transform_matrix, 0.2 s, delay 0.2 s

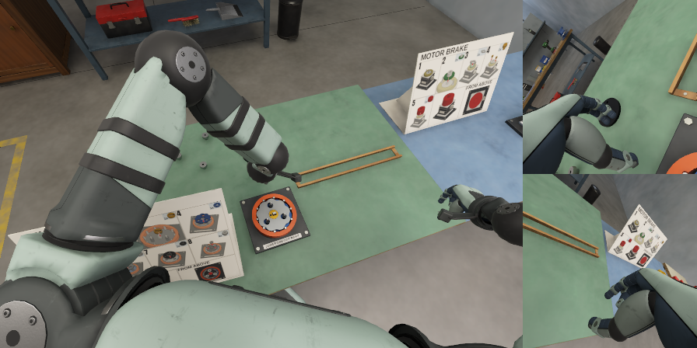R 421 -382 172, 1 0 -100, 98 -18 1, 20, tips 12 16 104, 13 62 105, 5 36 62, -8 34 55. L 481 75 96, -1 0 -100, -97 -23 1, 53, tips 13 -4 105, 20 -69 105, 5 -70 105, -8 -34 55. Base. Head 12 60. Camera 120 11 716, 49 10 -87, 21 -98 0
right matrix: 0.176 0.984 0.011 0.421 0.984 -0.176 0.000 -0.382 0.002 0.011 -1.000 0.172; gripper: 0.020; thumb: 0.012 0.016 0.104; index: 0.013 0.062 0.105; middle: 0.005 0.036 0.062; ring: -0.008 0.034 0.055
left matrix: 0.227 -0.974 -0.010 0.481 -0.974 -0.227 0.000 0.075 -0.002 0.010 -1.000 0.096; gripper: 0.053; thumb: 0.013 -0.004 0.105; index: 0.020 -0.069 0.105; middle: 0.005 -0.070 0.105; ring: -0.008 -0.034 0.055
base: 0.000 0.000 0.000
head: 0.209 1.048

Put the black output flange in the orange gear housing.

right matrix: 0.176 0.984 0.011 0.421 0.984 -0.176 -0.002 -0.382 0.000 0.011 -1.000 0.172; gripper: 0.021; thumb: 0.013 0.016 0.104; index: 0.013 0.061 0.105
left matrix: -0.210 -0.978 -0.001 0.575 -0.978 0.210 -0.005 0.119 0.005 0.000 -1.000 0.079; gripper: 0.039; thumb: 0.013 -0.011 0.105; index: 0.020 -0.065 0.105; middle: 0.005 -0.065 0.105
head: 0.207 1.048
